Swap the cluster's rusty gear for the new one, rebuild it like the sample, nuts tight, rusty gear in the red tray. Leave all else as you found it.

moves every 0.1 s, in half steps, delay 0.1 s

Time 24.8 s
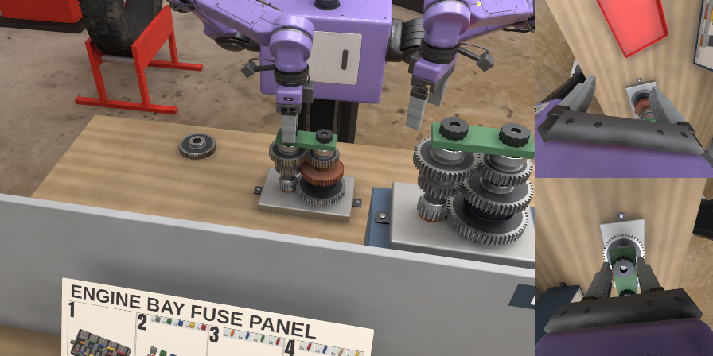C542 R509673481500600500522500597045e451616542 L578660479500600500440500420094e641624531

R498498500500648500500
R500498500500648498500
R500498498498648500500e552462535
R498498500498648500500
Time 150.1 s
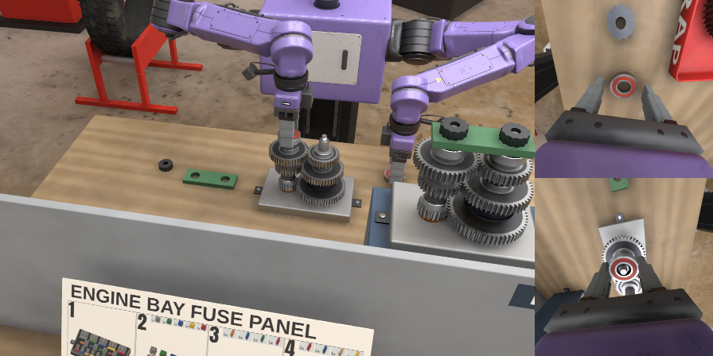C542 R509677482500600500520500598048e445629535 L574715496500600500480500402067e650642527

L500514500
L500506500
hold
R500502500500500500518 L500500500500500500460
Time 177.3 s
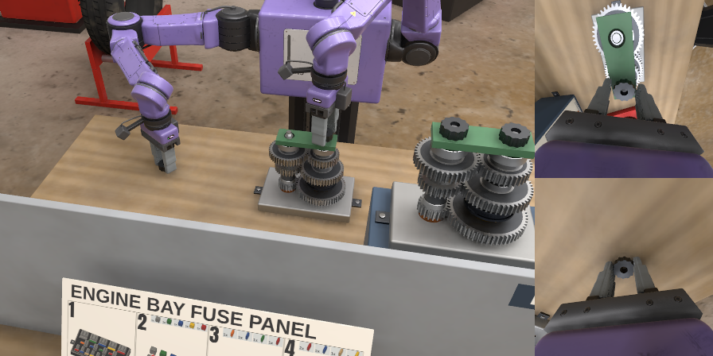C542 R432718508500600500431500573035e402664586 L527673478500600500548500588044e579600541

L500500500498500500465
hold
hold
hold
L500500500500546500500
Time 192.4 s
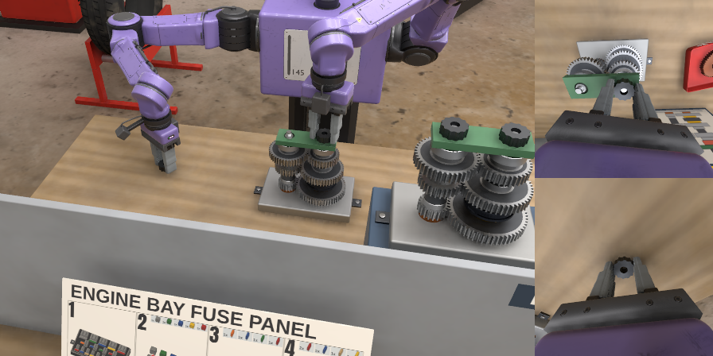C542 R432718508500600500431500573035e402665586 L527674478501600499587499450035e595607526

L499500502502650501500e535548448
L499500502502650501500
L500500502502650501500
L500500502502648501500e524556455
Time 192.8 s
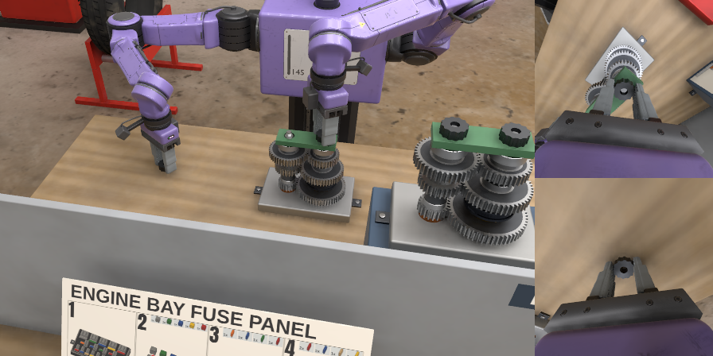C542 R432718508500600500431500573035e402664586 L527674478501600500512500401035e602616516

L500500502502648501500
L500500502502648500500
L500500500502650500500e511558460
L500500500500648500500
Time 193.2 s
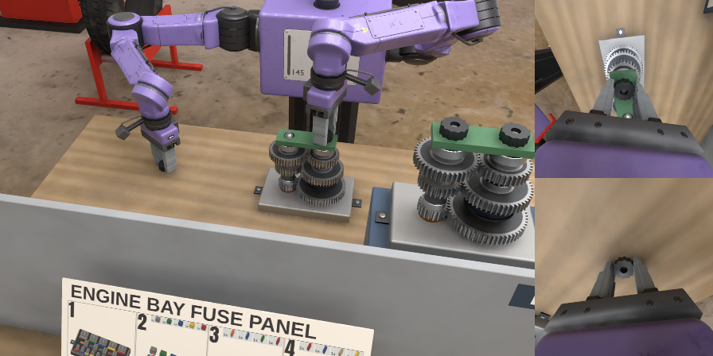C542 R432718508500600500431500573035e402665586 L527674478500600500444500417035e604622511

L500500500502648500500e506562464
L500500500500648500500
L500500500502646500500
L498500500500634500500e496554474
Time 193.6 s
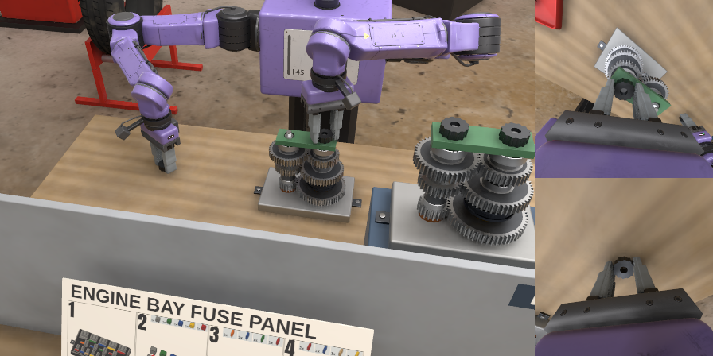C542 R432718508500600500431500573035e402665586 L527674478500600500401500485035e605632506

L498500500500620500500
L498500500500604500500
L498500500500592500500
L498500500500582500500
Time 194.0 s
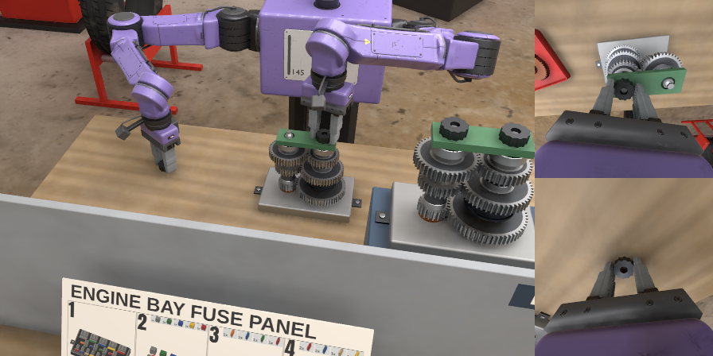C542 R432718508500600500431500573035e402665586 L527674478500600500415500552035e605639502

L498500500500574500500e493534487
L498500500500566500500
L498500500500556500500
L500500502500540500500
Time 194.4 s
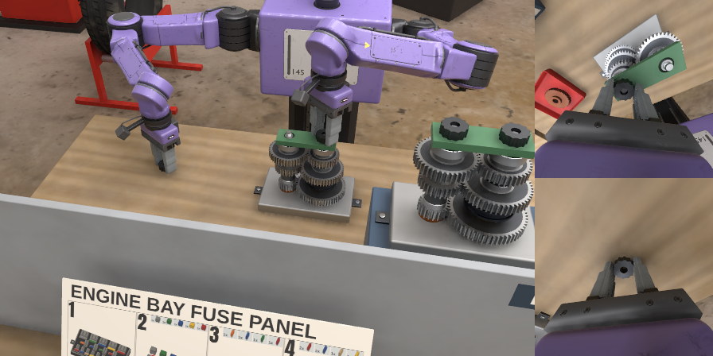C542 R432718508500600500431500573035e402664586 L527674478500600500443500582035e604644500

L500500502
hold
hold
hold
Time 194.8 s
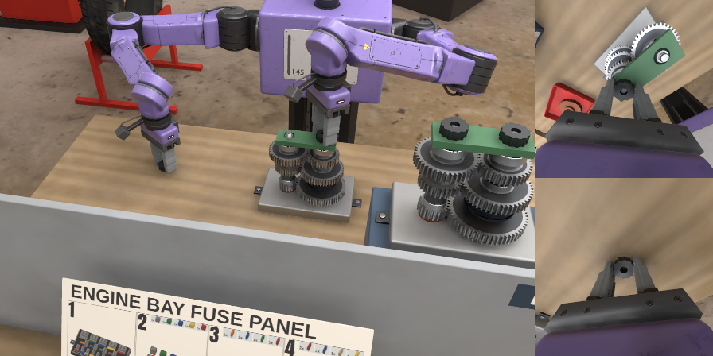C542 R432718508500600500431500573035e402664586 L527674478500600500457500590035e604646500

L498500500500502500521
hold
hold
L500500500
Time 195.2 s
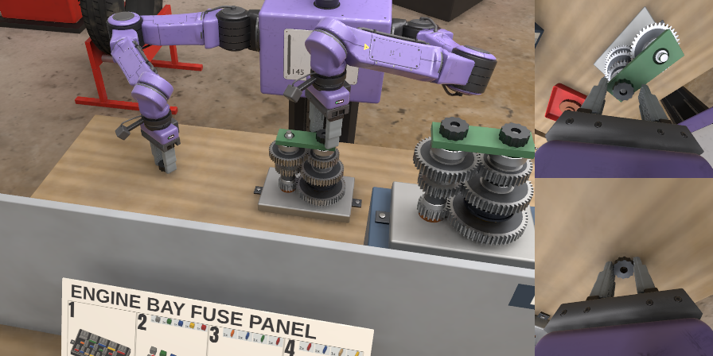C542 R432718508500600500431500573035e402664586 L527674478500600500458500591056e603646499

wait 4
R500496500 L500498500
R500474500 L500486500
R502444500 L502470501
R509410496500492500500 L511456502
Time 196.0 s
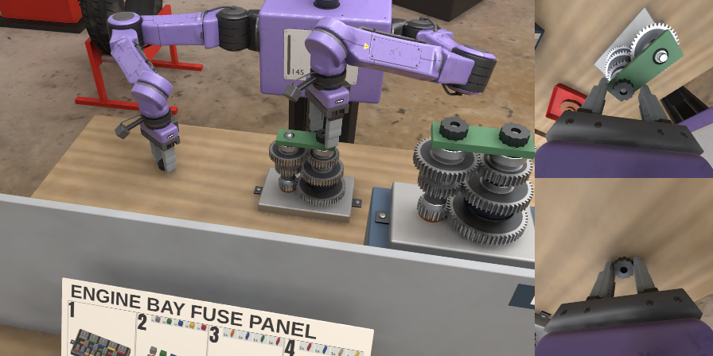C542 R432716508500600500431500573035e402664586 L527673478500600500458500591056e603646500

R523386492500482500500 L523450501
R552382483500458500500 L545458497
R580388472500436502500e514468422 L567470496500500500524
R603400465502418501500 L585482494
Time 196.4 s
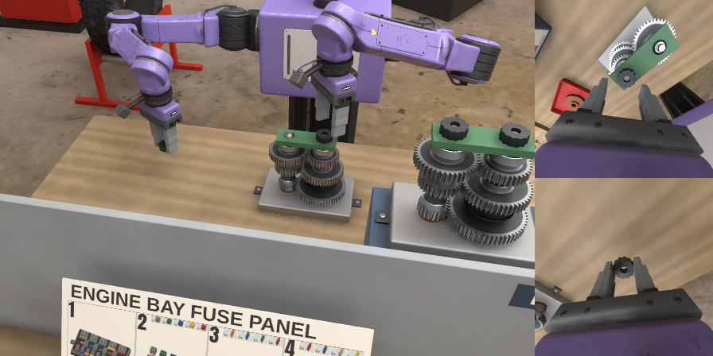C542 R436699506500600499422501563035e402661583 L531666478500600499458501591059e605641501

R614408462502410501500 L598490495
R618414461500406500500 L603492493
R618416461500404500500 L604494495
R618416461500404500500 L604492495
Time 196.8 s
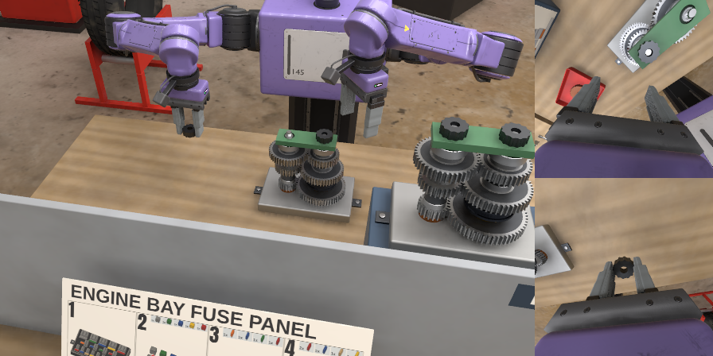C542 R454685500500600500402500518035e406655567 L546664477500600499458501591080e617640504

R620418461500404500500e568460397 L604494495e580496542
R624426460500402500500 L606494495502500500500e577492547
R630438458500400498500e586464405 L604494495
R635454455500400498500e594464411 L596494495
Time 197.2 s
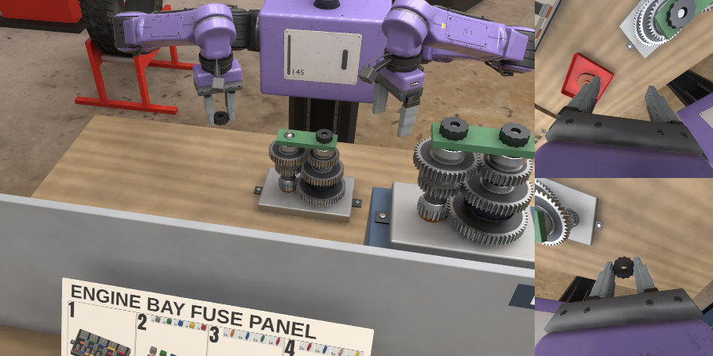C542 R473672493499600501406500465035e417647550 L563663476500600500458500591080e630640511

R637470454500400498500e601472416 L585496496
R637488454500404498500e604484421 L567496496e541498533
R631502456500410498500e602496428 L549498498e529494528
R608508463498426499500 L527498500
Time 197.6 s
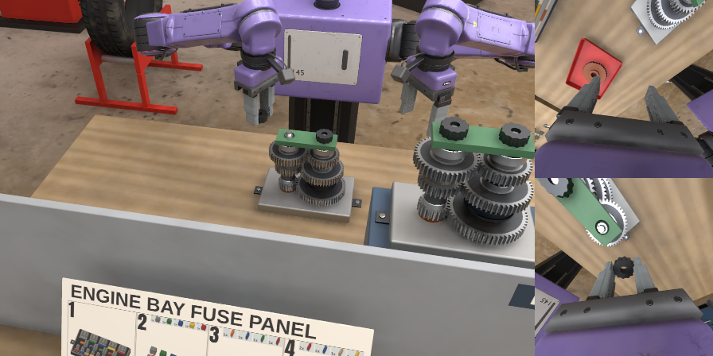C542 R495667486500600501439501421035e432642536 L576662475500600500458500591080e640641517

R582510474498444499500
R550506484498466499500
hold
hold
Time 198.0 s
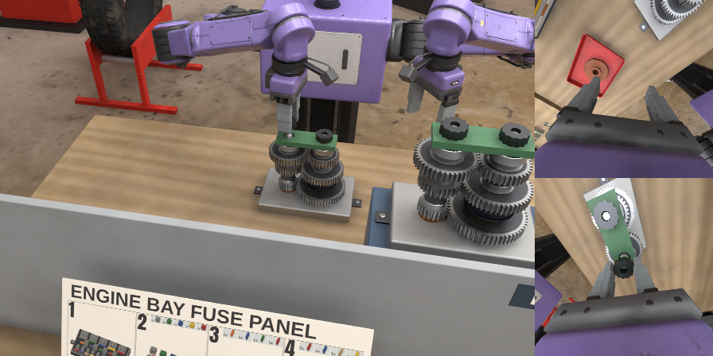C542 R508668482500600500466500406035e445643528 L579662475500600500458500591080e642640519

R502500500500498500500
hold
hold
R498510500
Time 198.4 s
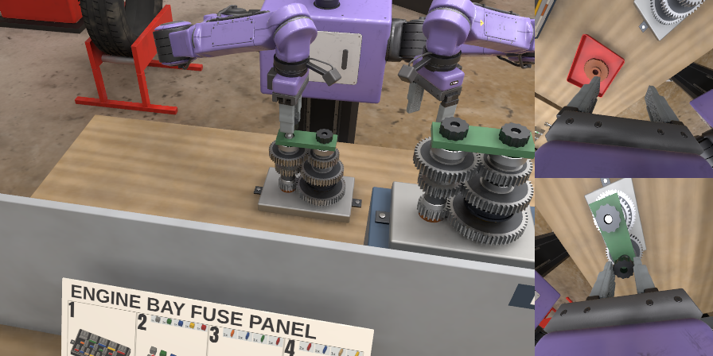C542 R509668482500600500467500406035e446643528 L579662475500600500458500591080e642640519

R498518500
R498524500
R498520499
R500514500
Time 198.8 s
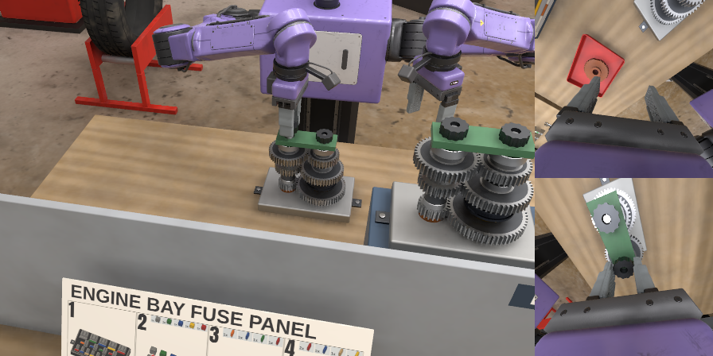C542 R509672481500600500467500406035e445646527 L578662475500600500458500591080e642640519

hold
hold
hold
R500502500500544500500
R500502500498590500500e495470514
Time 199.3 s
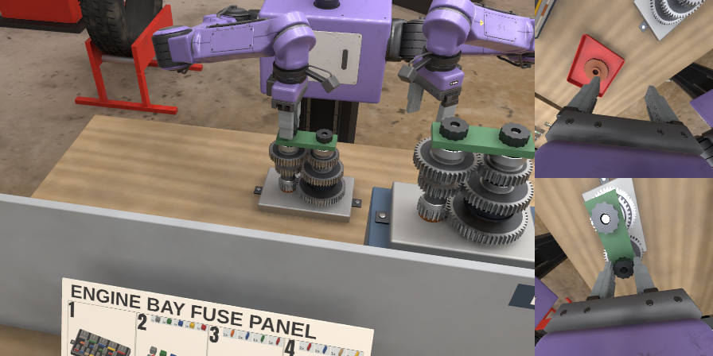C542 R508672481500600500467500406034e445646527 L578662475500600500458500591080e642640519

R500504500498626500500
R500504500498640500500
R500504500500644500500e500444525 L502500500
R500504500500644500500
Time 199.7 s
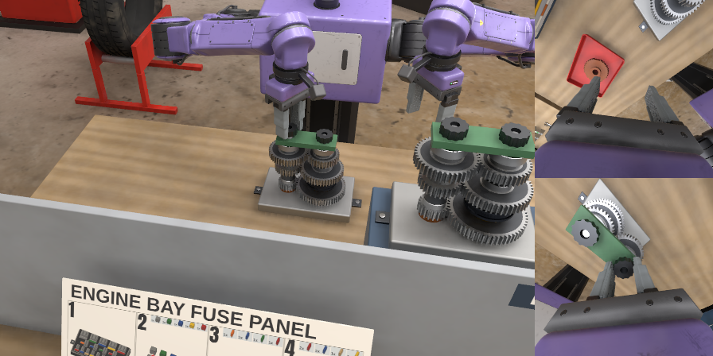C542 R508672481500600500416500446034e444638531 L578662475500600500458500591080e642640519

R500504500500646500500e506446525 L502500500
R500504500500646500500
R500504500500646500500
R500504500500646500500e515446529
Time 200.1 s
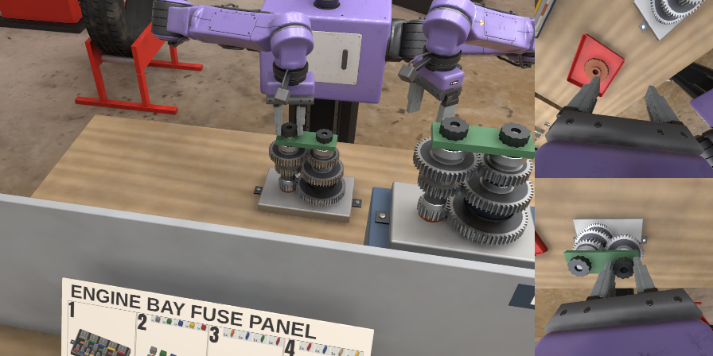C542 R508672481500600500401500512034e445631534 L579662475500600500458500591080e642640519

R500504500500646500500
R500504500500646500500e522450530
R500504500498646500500
R500504500498646500500e528452532
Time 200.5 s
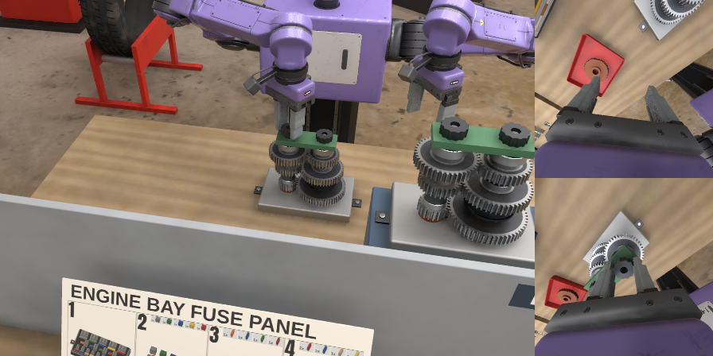C542 R509672481500600500448500586034e449620540 L579662475500600500458500591080e642640519

R500504500498646500500
R500502500498646500500
R500502498498646500500e541454533
R498502499498646500500
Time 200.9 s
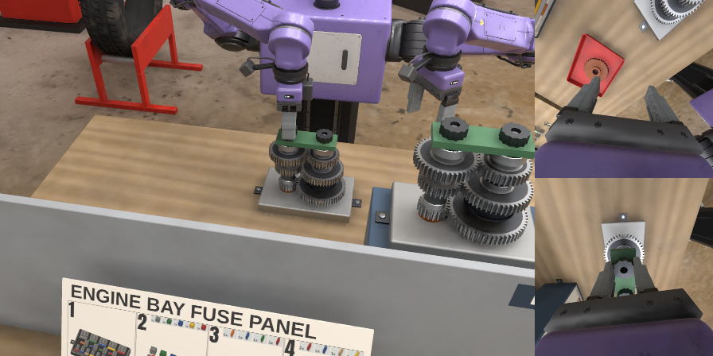C542 R509672482500600500516500599034e453614544 L579662475500600500458500591080e642640519

R498502499498646500500
R498502499498646500500e551462533
R498502499498646500500
R497502497498646500500
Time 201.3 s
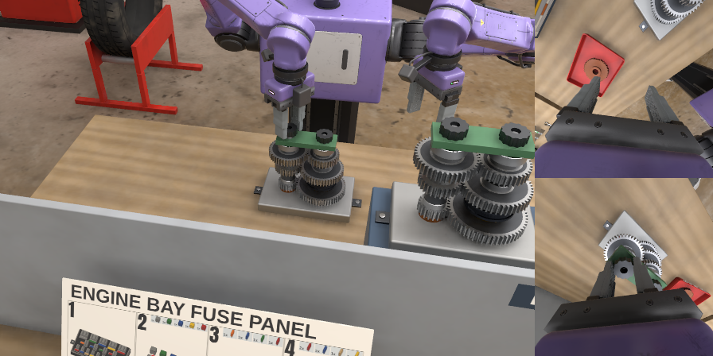C542 R509672482500600501588499548034e462606551 L579662475500600500458500591080e642640519

R497502497498646500500
R495502497498646500500e563476530
R495502497498646500500
R495502497498638500510
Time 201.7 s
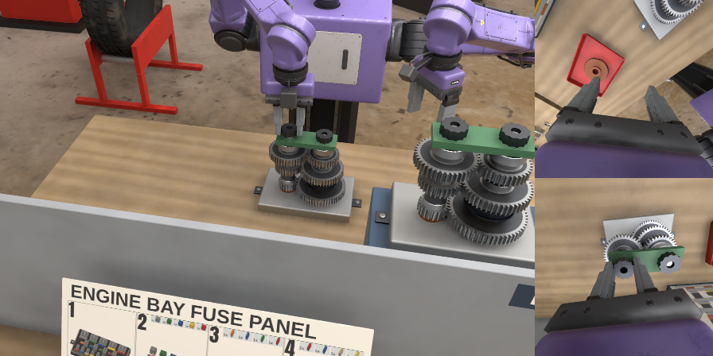C542 R509673482501600501595500470034e473602556 L579662475500600500458500591080e642640519

R495502497499600502500
R498500499498550500500
R500498500498478500500
R500498502500418500500
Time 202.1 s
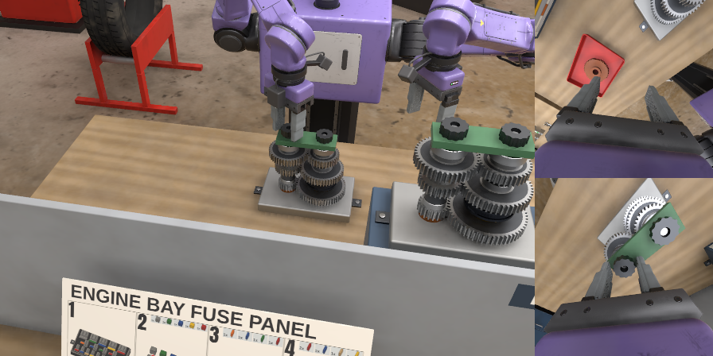C542 R508673481500600500569500427044e478601558 L579662475500600500458500591080e642640519

R500500500500376502500e441514475
R500502500502360501500
R500500500500354502500
R502500500502352500500
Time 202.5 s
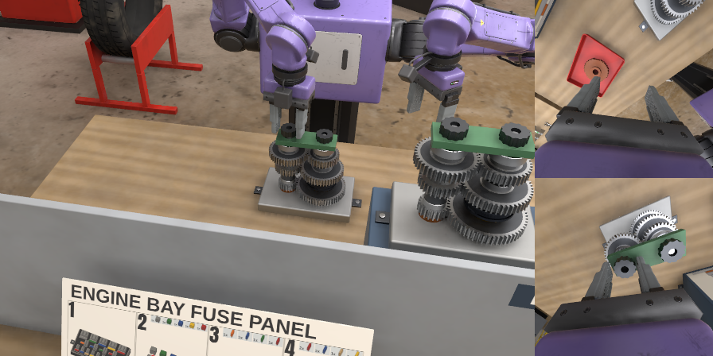C542 R508673482500600500596500473044e471602555 L579662475500600500458500591080e642640519

R500498500502352500500e436532466
R500500500502352500500
R500500500500354500500
R500500500500354500500e446544466
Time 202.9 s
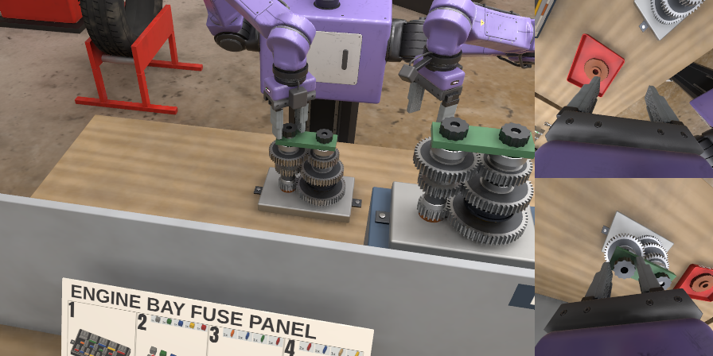C542 R509673482500600500585500552044e461607550 L579662475500600500458500591080e642640519

R500500500500352500500
R500500500500352500500
R500500500500352502500e460550464
R500500500500352502500
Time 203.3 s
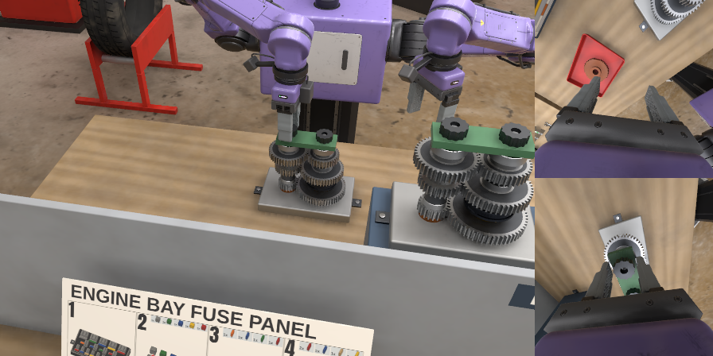C542 R509673482500600500520500598044e453614544 L579662475500600500458500591080e642640519

R500500500502352501500
R500500500502354500500e474554467
R500500500502354500500
R500500500500354500500
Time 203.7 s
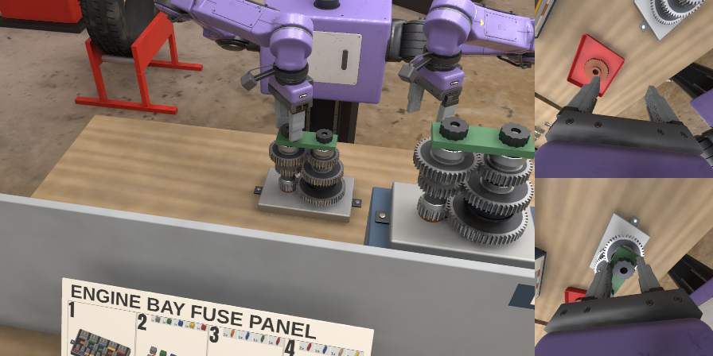C542 R509673482500600500442500581044e448622539 L579662475500600500458500591080e642640519

R500500500500352500500e482556469
R502500501500352500500
R500500500500352500500e489560470
R500500500502352500500
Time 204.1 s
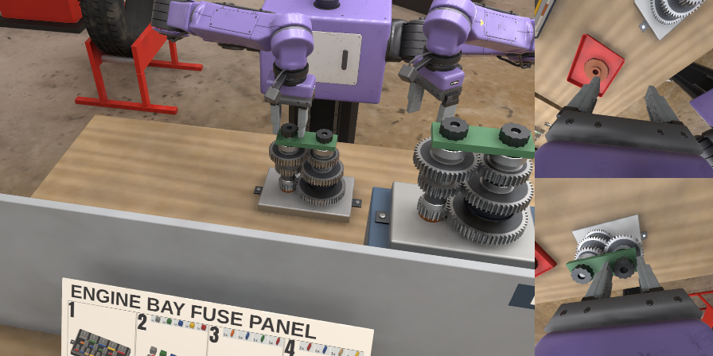C542 R509673482500600500401500513044e445631534 L579662475500600500458500591080e642640519

R500500500502352501500e499560471
R502500500500352502500
R502500500500354500500
R500500500500360500500e505556478
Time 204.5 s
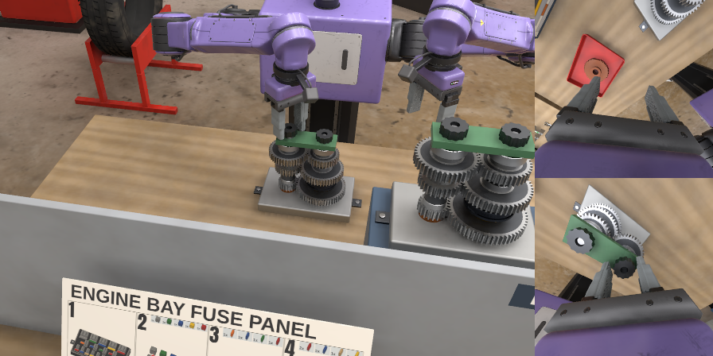C542 R509672481500600500423500436044e444640530 L579662475500600500458500591080e642640519

R500500500502398500500
hold
R500500500
R500498500500494500460
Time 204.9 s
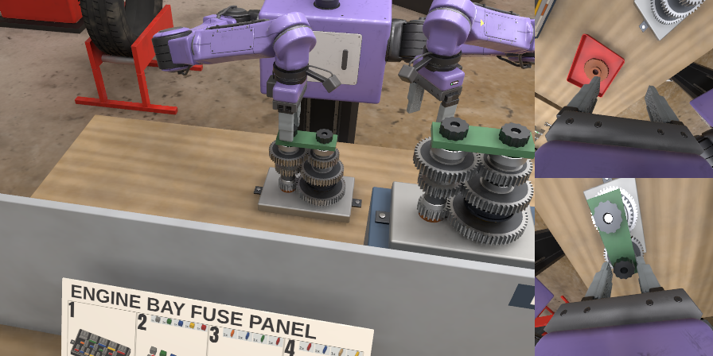C542 R509673481500600500475500403044e445647527 L579662475500600500458500591080e642640519

R500498500500498500460
R500500500498500500465
hold
hold
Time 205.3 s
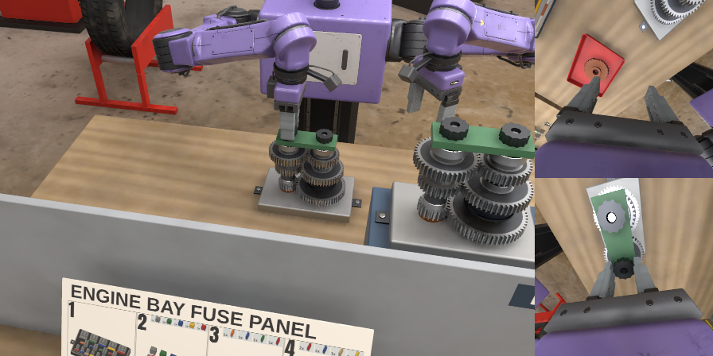C542 R509673481500600500478500403035e445647527 L579662475500600500458500591080e642640519

hold
R500500500500546500500
R500500500500592500500e495466514
R498500500498628500500
R498500500498642500500
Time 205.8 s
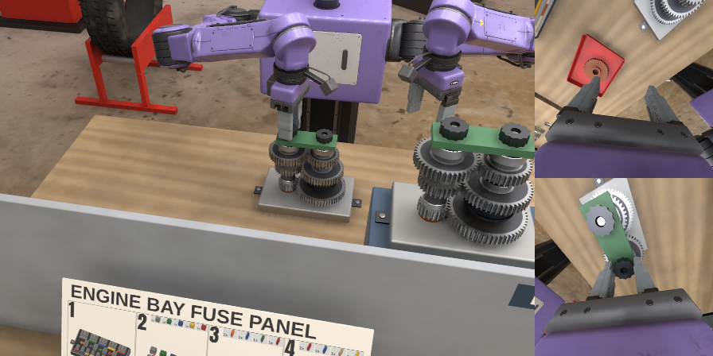C542 R509673481500600500451500413035e445645528 L579662475500600500458500591080e642640519

R499500502498646500500e498444525
R499500502498648500500
R499500502498648500500
R499500502498648500500e509442527
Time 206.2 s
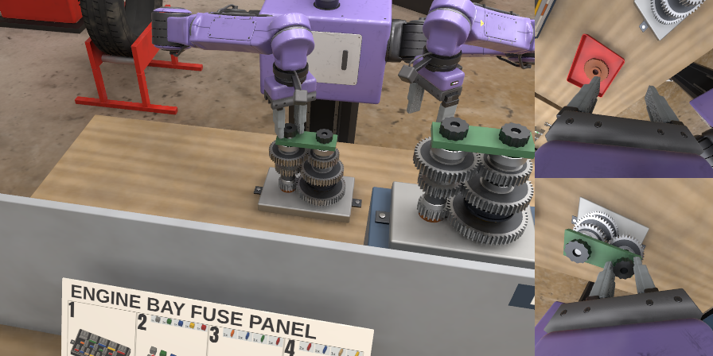C542 R508673481500600500403500474035e444636531 L579662475500600500458500591080e642640519

R500500502500648500500
R500500502500650500500
R500500502500650500500e520444530
R500500502500650500500
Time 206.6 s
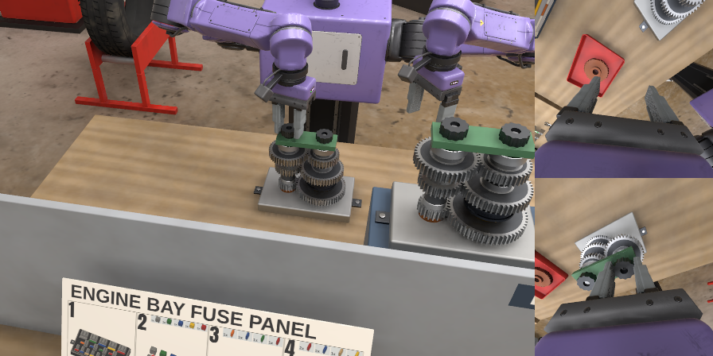C542 R508673481500600500415500553035e446627536 L579662475500600500458500591080e642640519

R500500502500648500500
R500500500498648500500e530450532
R500500500498648500500
R500500500498648500500
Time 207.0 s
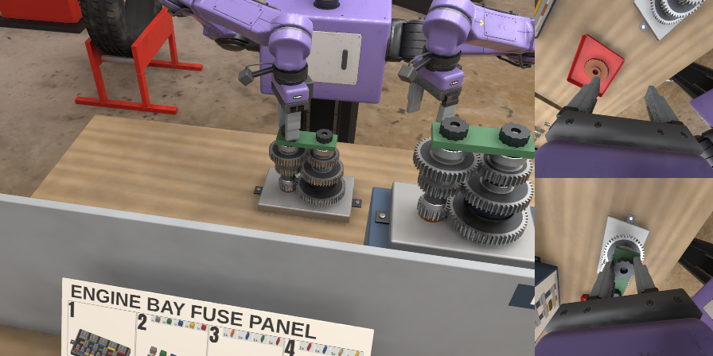C542 R508673482500600500481500598035e450618541 L579662475500600500458500591080e642640519

R500500500498648500500e541452533
R500500498498648500500
R500500498498648500500
R500500498498648500500e552460535
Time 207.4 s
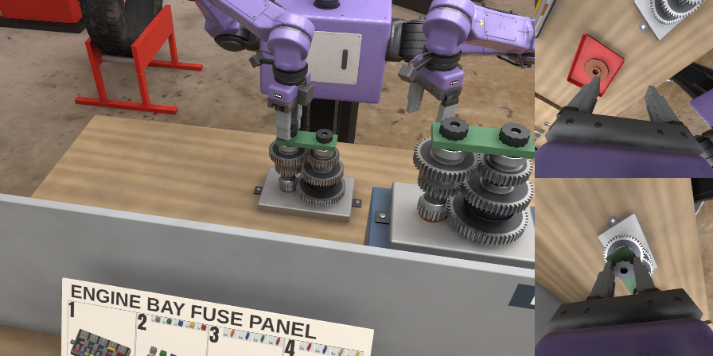C542 R509673482500600501559499581035e456611546 L579662475500600500458500591080e642640519

R497500497498650500500
R497500497496648501500
R497498497496648501500e562472534
R497498497496648501500
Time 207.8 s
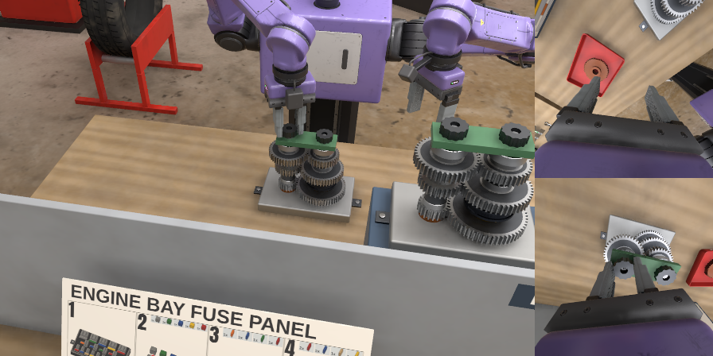C542 R509673482501600501599499512035e465605552 L579662475500600500458500591080e642640519

R495498497498648500500
R495498495499642502510
R495498495499604502509
hold
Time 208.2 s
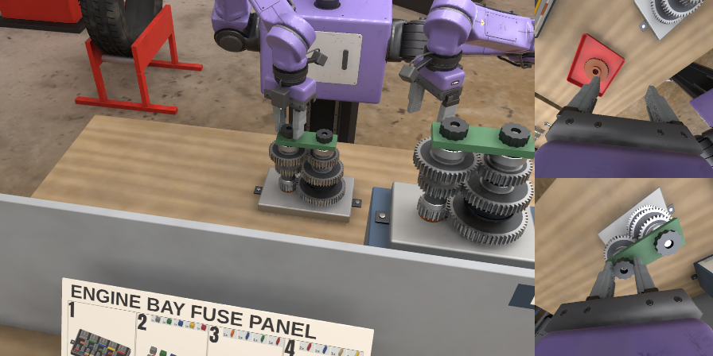C542 R509673482500600501578500437045e475601557 L579662475500600500458500591080e642640519

hold
R500500500498500500500
R500500502500456500500
R500500502500410500500e453506483
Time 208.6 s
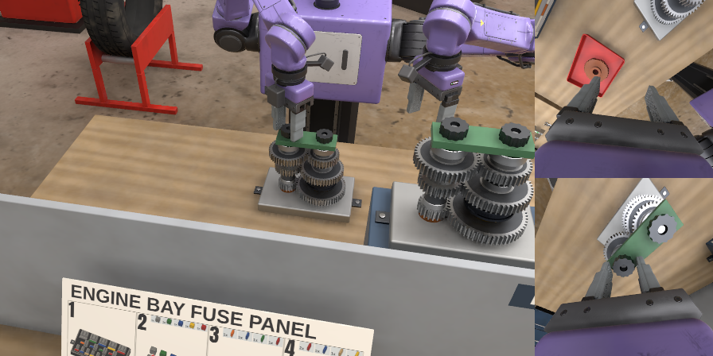C542 R509673481500600500568500426044e479601558 L579662475500600500458500591080e642640519

R500502502500376502500
R500502500500360500500
R500500500502354501500
R500500500502352500500e432530465
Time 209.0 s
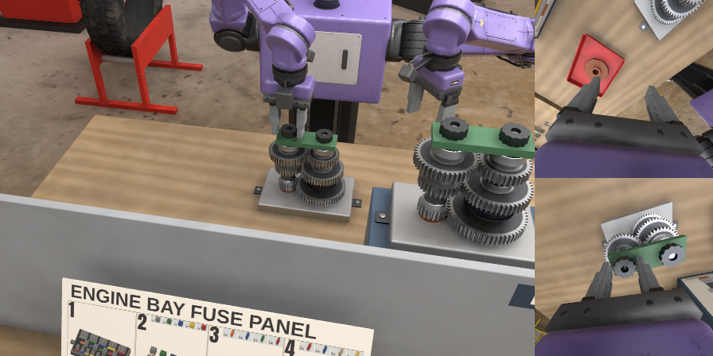C542 R509673481500600500598500483044e471602555 L579662475500600500458500591080e642640519

R500500500502352501500
R500500500500352500500
R500500500500352500500e443540467
R500500500500352500500
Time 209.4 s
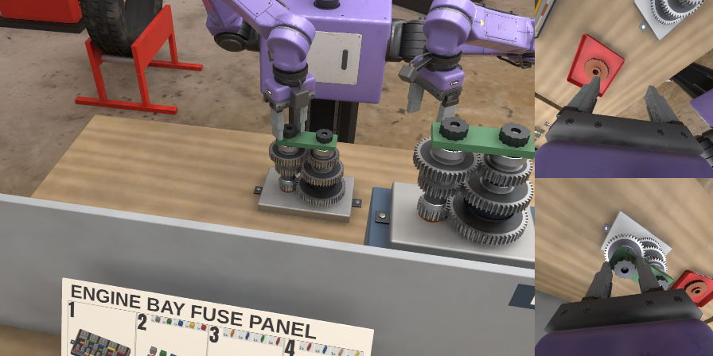C542 R509673481500600500580500561044e461607550 L579662475500600500458500591080e642640519

R500500500502354500500
R500500500502354501500e456548463
R500500500502354501500
R500500500500352500500
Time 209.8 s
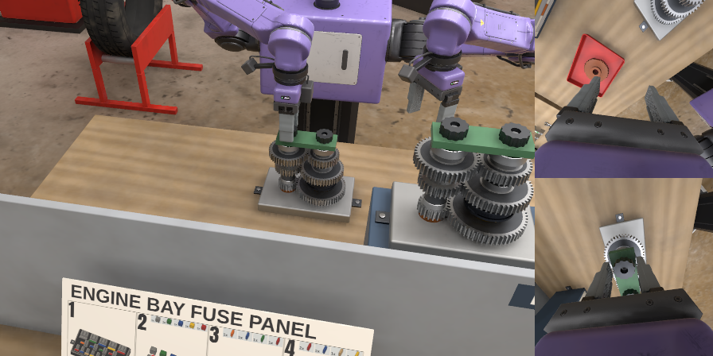C542 R509673482500600500500500600044e452616543 L579662475500600500458500591080e642640519

R500500500500352500500e467554467
R500500500500352500500
R500500500500352500500
R500500500502352500500e480556470
